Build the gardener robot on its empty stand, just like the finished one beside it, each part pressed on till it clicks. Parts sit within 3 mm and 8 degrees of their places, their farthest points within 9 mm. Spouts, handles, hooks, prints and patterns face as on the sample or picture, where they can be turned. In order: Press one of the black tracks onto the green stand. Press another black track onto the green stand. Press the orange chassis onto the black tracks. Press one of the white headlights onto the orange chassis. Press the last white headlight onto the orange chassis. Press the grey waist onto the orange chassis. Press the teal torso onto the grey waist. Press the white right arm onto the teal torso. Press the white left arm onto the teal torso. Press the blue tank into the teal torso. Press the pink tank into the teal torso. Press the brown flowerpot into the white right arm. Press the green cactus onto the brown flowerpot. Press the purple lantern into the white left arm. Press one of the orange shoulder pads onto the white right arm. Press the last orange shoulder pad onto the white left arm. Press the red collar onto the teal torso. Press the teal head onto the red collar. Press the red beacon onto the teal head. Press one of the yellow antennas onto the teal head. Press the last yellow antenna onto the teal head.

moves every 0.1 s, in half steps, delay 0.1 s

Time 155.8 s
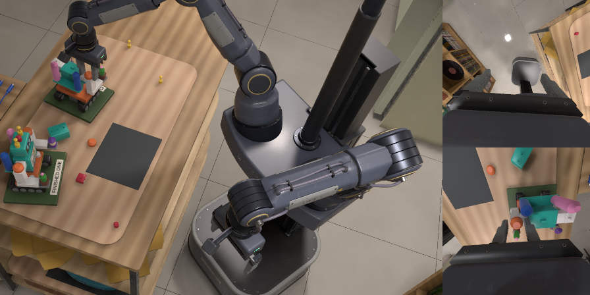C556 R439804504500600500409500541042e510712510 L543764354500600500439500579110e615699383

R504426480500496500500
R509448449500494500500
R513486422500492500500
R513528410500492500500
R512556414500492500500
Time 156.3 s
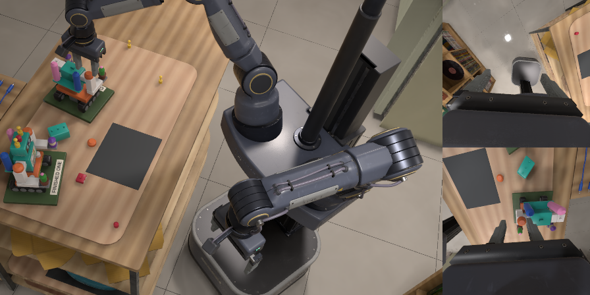C556 R440791495500600500407500538044e514708508 L543764354500600500439500579110e615699383

R511576425500492500500
R511582431500490500500
R512586439500490500500
R509588444498492501500
R509592455498494501500
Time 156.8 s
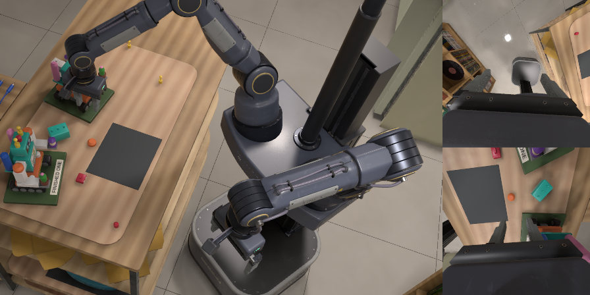C556 R443812474500600500404500529044e505715498 L543764354500600500439500579110e615699383

R505592465501494502500
R504578480501496502500
R504566492
R503550501
R503536501
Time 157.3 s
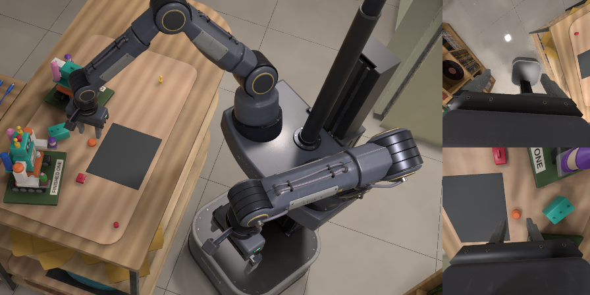C556 R444833467500600500403500526044e497724493 L543764354500600500439500579110e615699383

R502518499
hold
hold
hold
R503506501
R503514501
